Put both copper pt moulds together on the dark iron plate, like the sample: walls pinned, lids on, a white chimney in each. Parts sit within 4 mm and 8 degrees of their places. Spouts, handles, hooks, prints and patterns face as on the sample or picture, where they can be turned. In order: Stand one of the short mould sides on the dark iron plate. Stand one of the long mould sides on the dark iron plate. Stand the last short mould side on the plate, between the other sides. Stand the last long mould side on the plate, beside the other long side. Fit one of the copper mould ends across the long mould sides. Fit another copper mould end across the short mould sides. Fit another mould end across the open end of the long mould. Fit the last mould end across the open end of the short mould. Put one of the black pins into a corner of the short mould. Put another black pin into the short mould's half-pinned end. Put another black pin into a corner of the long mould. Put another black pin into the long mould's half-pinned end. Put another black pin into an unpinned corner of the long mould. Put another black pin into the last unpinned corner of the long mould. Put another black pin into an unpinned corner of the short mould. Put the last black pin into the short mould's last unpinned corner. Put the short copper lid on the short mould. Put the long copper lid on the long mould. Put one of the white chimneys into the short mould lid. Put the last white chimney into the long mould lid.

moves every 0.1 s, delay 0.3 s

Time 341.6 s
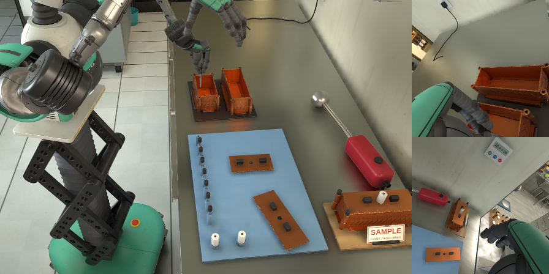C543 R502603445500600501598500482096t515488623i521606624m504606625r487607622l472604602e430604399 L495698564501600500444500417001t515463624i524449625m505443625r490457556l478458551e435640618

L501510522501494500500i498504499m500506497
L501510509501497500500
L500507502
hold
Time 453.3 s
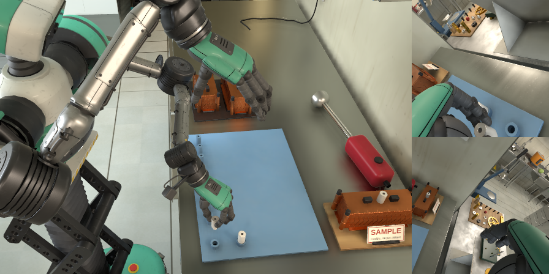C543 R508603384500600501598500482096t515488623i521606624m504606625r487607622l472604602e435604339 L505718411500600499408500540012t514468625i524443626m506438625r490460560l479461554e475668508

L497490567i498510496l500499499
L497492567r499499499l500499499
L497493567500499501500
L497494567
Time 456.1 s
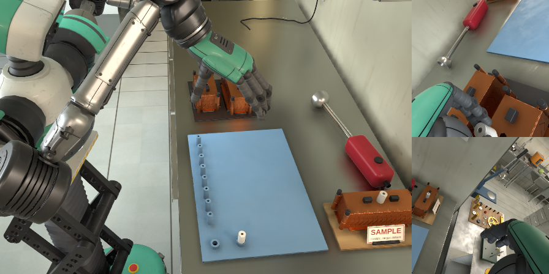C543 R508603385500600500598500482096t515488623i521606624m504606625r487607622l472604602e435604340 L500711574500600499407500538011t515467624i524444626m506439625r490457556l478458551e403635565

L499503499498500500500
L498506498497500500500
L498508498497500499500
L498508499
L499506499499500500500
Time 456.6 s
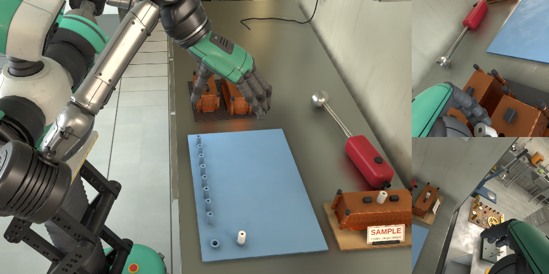C543 R508603385500600500598500482096t515488623i521606624m504606625r487607622l472604602e436604340 L500712574500600497408501538011t515467624i524444626m506439625r490457556l478458551e403635565

L500504500
hold
hold
hold
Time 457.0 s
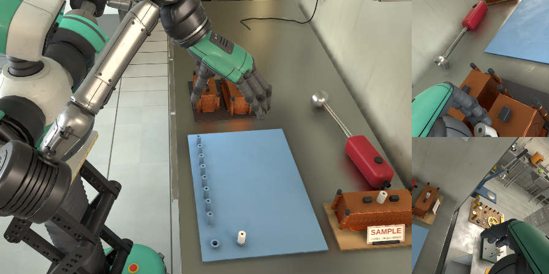C543 R508603385500600500598500482096t515488623i521606624m504606625r487607622l472604602e436604340 L499715573500600495407502538011t515467624i524444626m506439625r490457556l478458551e404636566

L500500499
L500502499
L500504500t501483494m500508496
L500504500
hold
Lt502487497i499508498m500505498
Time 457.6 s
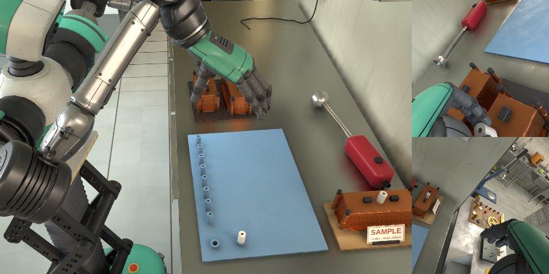C543 R508603385500600500598500482096t515488623i521606624m504606625r487607622l472604602e436604340 L499716573500600495407502538011t515467624i524444626m506439625r490457556l478458551e404636566

hold
Li498507497
L500500500
L499502501
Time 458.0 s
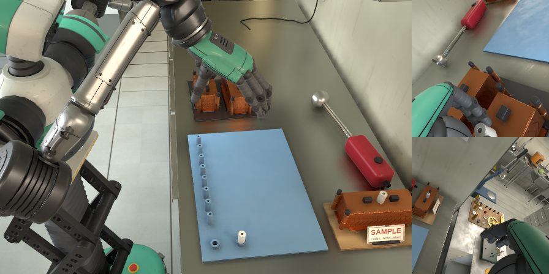C543 R508603385500600500598500482096t515488623i521606624m504606625r487607622l472604602e436604340 L500717573500600495408502538012t514468625i524444626m507439625r490457556l478458551e405637566

L499504501
L499504500
L500503500
hold
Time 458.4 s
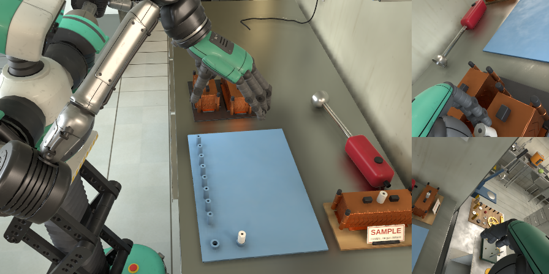C543 R508603385500600500598500482096t515488623i521606624m504606625r487607622l472604602e436604340 L499717573500600495407502538012t514468625i524444626m507439625r490457556l478458551e405637566

hold
hold
Lt502493498i499504499m500503499
L500500500t500500499i500501500m500501500
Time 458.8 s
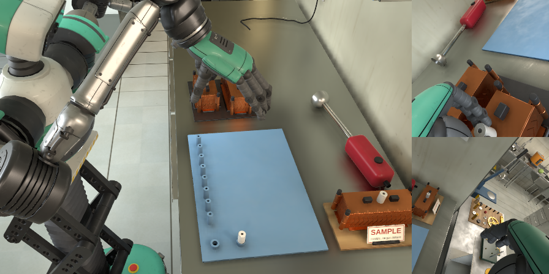C543 R508603385500600500598500482096t515488623i521606624m504606625r487607622l472604602e436604340 L499718573500600495407502538012t514468625i524444626m507439625r490457556l478458551e405637566

Lt500501500i500499500m500499500
Lt500501500i500498500m500498500
Lt500501500i500497500m500497500
L500498500t500502500i500497500m500497500
L500492500t500507500i500489500m500492500r500502504l500501503
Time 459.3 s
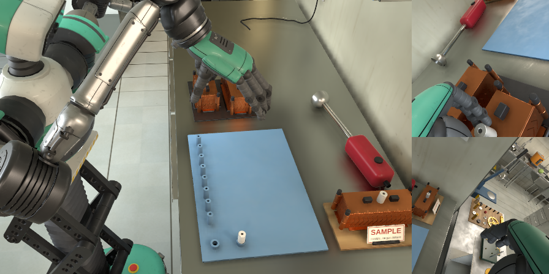C543 R508603385500600500598500482096t515488623i521606624m504606625r487607622l472604602e436604340 L499719573500600495407502538016t514470625i524442626m507437625r490457556l478458551e405637566

L500485500t501511500i500485500m500487500r500501503
L500479498t501511499i500485499m500488500r500502507l501502506
L500476493m500493500r500500504l500501503
L503479480t500503500m499499500r500500504
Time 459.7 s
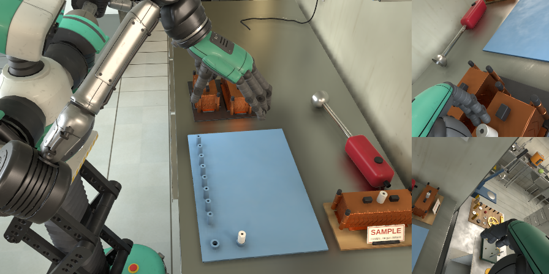C543 R508603385500600500598500482096t515488623i521606624m504606625r487607622l472604602e436604340 L499715574500600495407502538031t514476625i524432626m507429625r490458558l478459553e404636566

L505484465r500500502l501501503
L508490450r500500502
L509495440r500500502
L510499434r500501501l500500502
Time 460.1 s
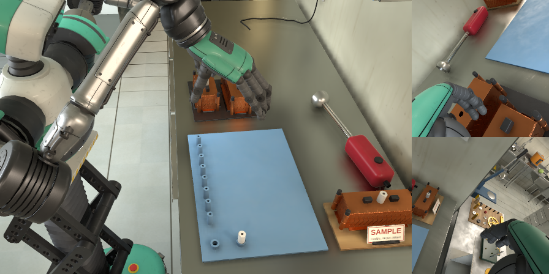C543 R508603385500600500598500482096t515488623i521606624m504606625r487607622l472604602e436604340 L500707566500600495407502538045t515483624i524423625m506423625r490459563l478460556e401633565

L510500433501500500500r500501501l500500501e514499501
L510502434r500501501
L511503434
L510505434
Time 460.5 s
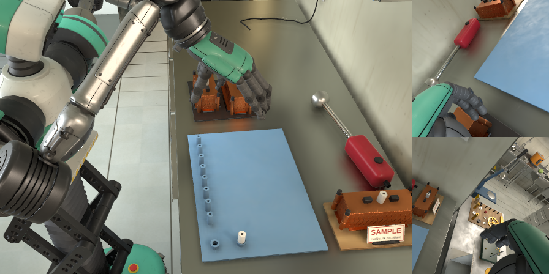C543 R508603385500600500598500482096t515488623i521606624m504606625r487607622l472604602e436604340 L504706539499600497408501538045t515483625i524423625m506423625r490459565l479461560e405630565

L510505434500501500500
L510505434
L510505434500500499500
L510505435
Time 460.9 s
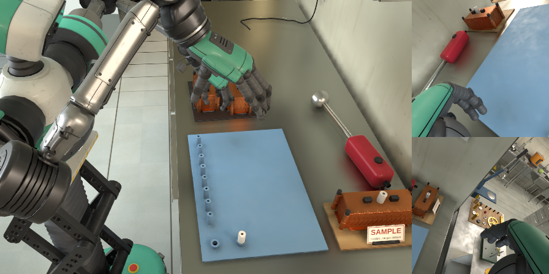C543 R508603385500600500598500482096t515488623i521606624m504606625r487607622l472604602e436604340 L508708512499600497408501539045t515483625i524423625m506423625r490460566l479461560e417635565

L511505435
L511506435501500500500e552527475
L510507435
L510506434
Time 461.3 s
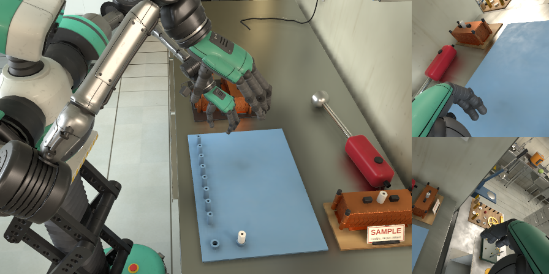C543 R508603385500600500598500482096t515488623i521606624m504606625r487607622l472604602e436604340 L512710484500600497408501539045t515483625i524423625m506423625r490460566l479461560e437647560

L509507434
L510507434
L510508435500501499500e537519448
L509509434e533515444
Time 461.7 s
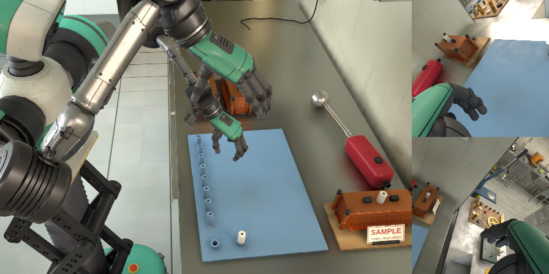C543 R508603385500600500598500482096t515488623i521606624m504606625r487607622l472604602e436604340 L517713456499600498408500539045t515483625i524423625m506423625r490460566l479461560e457658544

L509509435501500499500e528513441
L509511436e522512440
L510511439e515510441
L508512448e509507449
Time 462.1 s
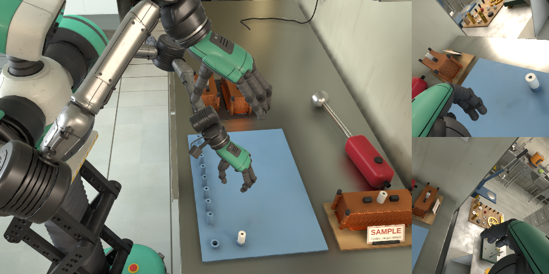C543 R508603385500600500598500482096t515488623i521606624m504606625r487607622l472604602e435604340 L521717429500600499408500539045t515483625i524423625m506423625r490460566l479461560e472665521

L506513460
L503513476
L502511489
L501507497
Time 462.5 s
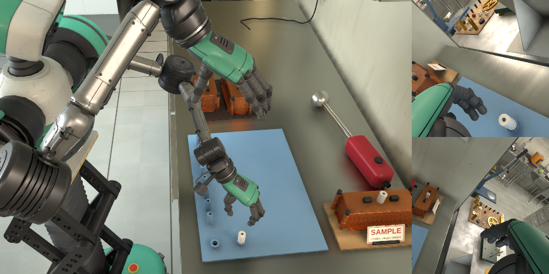C543 R508603384500600500598500482096t515488623i521606624m504606625r487607622l472604602e435604339 L524722407500600500408500539045t515483625i524423625m506423625r490460566l479461560e476668499

L500502500500501500500
hold
hold
L500505500t500496500i500502500m500503500
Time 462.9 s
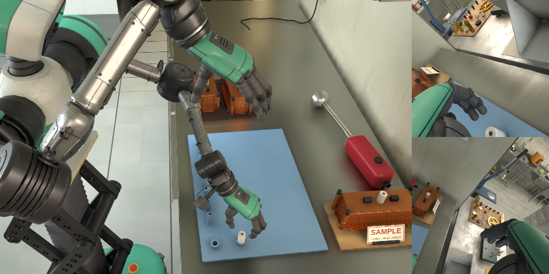C543 R508603385500600500598500482096t515488623i521606624m504606625r487607622l472604602e435604339 L524725403500600499408500539045t515483625i524423625m506423625r490460566l479461560e476670495

L500509501t500494500i500504500m500505500
L500514501i500504500m500505500
L500515500499500500500t500495500i500504500m500505500
L500513500t500495500i500504500m500505500
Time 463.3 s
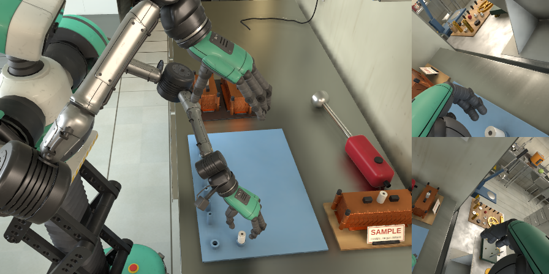C543 R508603385500600500598500482096t515488623i521606624m504606625r487607622l472604602e435604339 L524727404500600500408500540040t515480625i524425625m506426625r490460566l479461560e475670495

L500509500t500495500i500504500m500505500
L499505500t500495500i500504500m500505500
Lt500495500i500504500m500505500
Lt500495500i500504500m500505500
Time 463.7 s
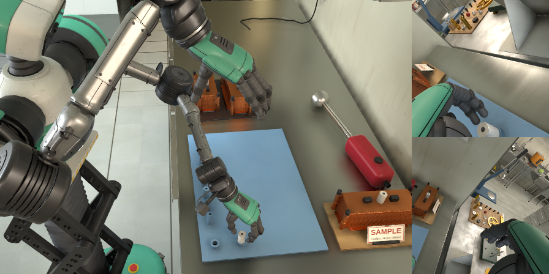C543 R508603385500600500598500482096t515488623i521606624m504606625r487607622l472604602e435604339 L525733404500600499408500540028t515474625i524430625m506432625r490460566l479461560e474673495

Lt500495500i500504501m500505500
Lt500495500i500504501m500505500
L500499500t500499500i500505500m500501500
L500497500t500500499i500507499
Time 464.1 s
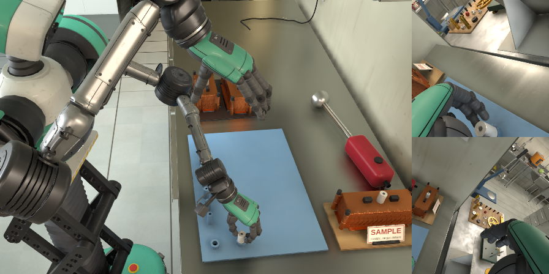C543 R508603385500600500598500482096t515488623i521606624m504606625r487607622l472604602e435604339 L524733404500600499408500540018t515469625i524435625m506438626r490460566l479461560e474673495

L500494500i500507499
L500489500t500497499i500502500m500502499
L500484501t501489497i499502499m500504498r500500499l500500499
L500479504t502484496i499504498m500507497r500500497l501500497
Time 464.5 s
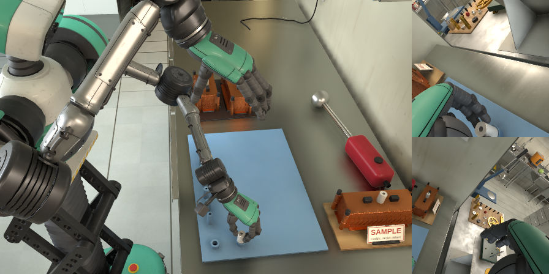C543 R508603385500600500598500482096t515488623i521606624m504606625r487607622l472604602e435604339 L524732404500600499408500539015t515470625i524441626m506438626r490460566l479461560e474673495

L500476511t501487497m500506498e505488513
L501475527t501487497i499506498m500507498r500500497e503486527
L502478544r500500497l501500497e498488542
L502480556500500500500t501486496i498507498m500508497e492489552
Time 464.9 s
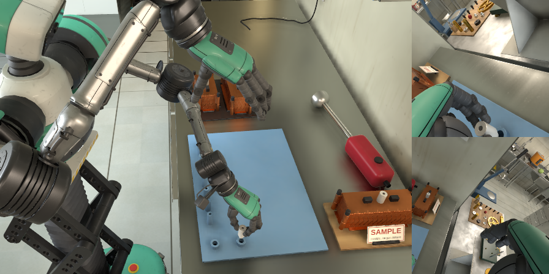C543 R508603384500600501598500482096t515488623i521606624m504606625r487607622l472604602e435604339 L524724406500600499408501540012t515467624i524440625m506439625r490460564l479461557e476669498

L501484564t501484495i498508497m500508496r500500497e486489556
L502487567t502483494i498509497m500509496r500500497l500500498e481487556
L502489567e476485554
L502491567r500499498l500499498e472484551
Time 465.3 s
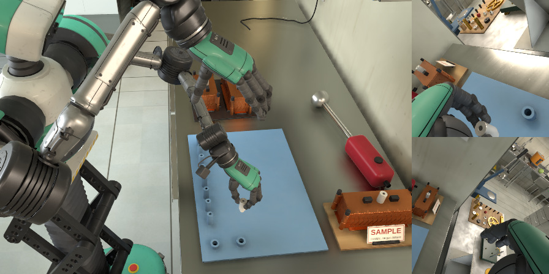C543 R508603385500600500598500482096t515488623i521606624m504606625r487607622l472604602e435604339 L525715427501600499408501539012t515466625i524440625m506439626r490460561l480461555e473665518

L502491567501499500500e469483547
L502492567e466482543
L501493567t501488496i498506498m499507497r499499498l500499499
L502493567
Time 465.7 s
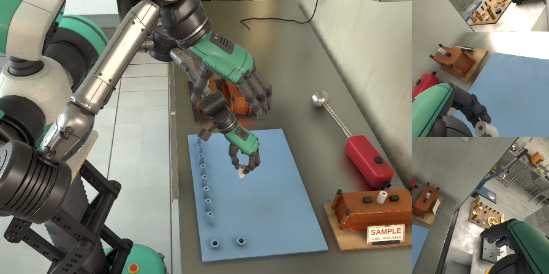C543 R508603385500600501598500482096t515488623i521606624m504606625r487607622l472604602e435604339 L526711455501600499408501539011t515466624i524440625m506439626r491460558l479460552e461658540

L502494568
L502494567m500506497r500498499l500499499
L502494567
L502495567
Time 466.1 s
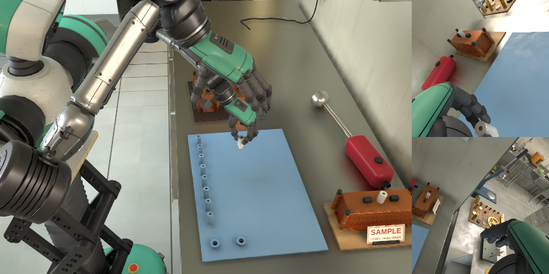C543 R508603385500600500598500482096t515488623i521606624m504606625r487607622l472604602e435604339 L527709484501600500408501539012t515467624i524440625m505440625r490459556l479459551e446650555

L502495567
L503495567500499500500
L502496567t501486496i499507498m500507497
L502497567t502484495i499508497m500508497
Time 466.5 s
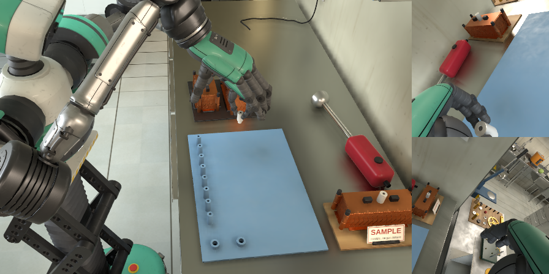C543 R508603385500600501598500482096t515488623i521606624m504606625r487607622l472604602e435604339 L528706512501600500408501539012t515467624i523440625m506440625r490457556l478458551e433643562

L502497567t502483494i499509497
L502498567501500500500m500509496
L502499567
L502501565
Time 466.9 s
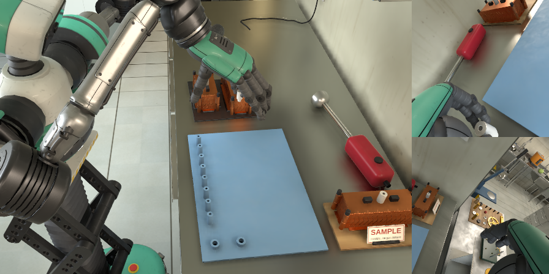C543 R508603385500600500598500482096t515488623i521606624m504606625r487607622l472604602e435604339 L529705540501600499407501538011t515466624i524441625m506440625r490457556l478458551e426640564

L502504561
L502508550
L501510538
L500511522
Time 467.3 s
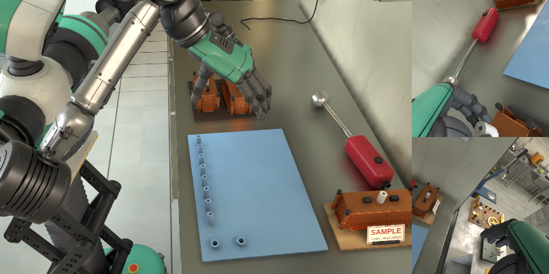C543 R508603385500600500598500482096t515488623i521606624m504606625r487607622l472604602e435604339 L531706568501600500407501538011t515466624i524441625m506440625r490457556l478458551e429641563

L500511509
L500507502t501489497i498506498m500506497
hold
hold
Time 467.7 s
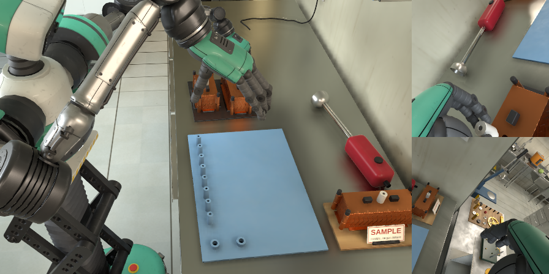C543 R508603385500600500598500482096t515488623i521606624m504606625r487607622l472604602e435604339 L531710578501600500408501538011t515466624i524441625m506440625r490457556l478458551e433645561

hold
L498503499499499500500
L497507499498499501500
L497509499498500501500
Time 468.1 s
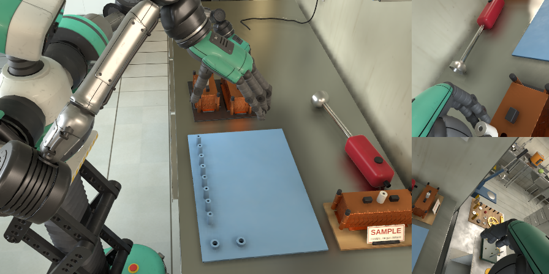C543 R508603385500600500598500482096t515488623i521606624m504606625r487607622l472604602e435604339 L531711579501600500408501538012t515467625i524440625m506440625r490457556l478458551e433645561

L498508499
L499506499499500500500
L500504499
L500502500
